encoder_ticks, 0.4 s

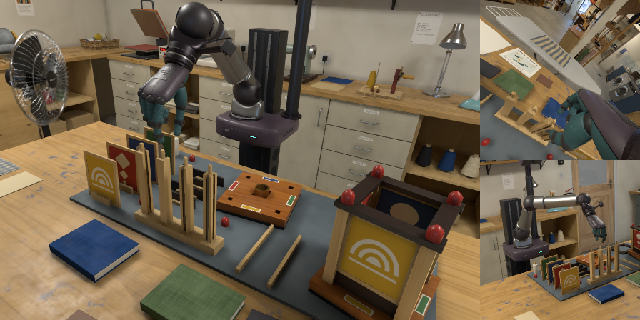R joints 4 45 49 51 -53 64 35, 722 179 245, 0 0 -100, 100 1 0, 21, tips 15 22 124, 16 72 125, 6 43 74, -10 40 66, -21 39 59. Torso joints 615. Base. Camera 1188 608 493, -79 -44 -44, -50 86 5
2096,2565,2602,2623,1449,2771,2444,21,15,22,124,16,72,125,6,43,74,-10,40,66,-21,39,59,615,0,0,2048

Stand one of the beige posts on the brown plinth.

2114,2595,2592,2675,1417,2703,2480,21,15,21,124,15,72,125,6,43,74,-10,40,67,-21,38,59,615,0,0,2048
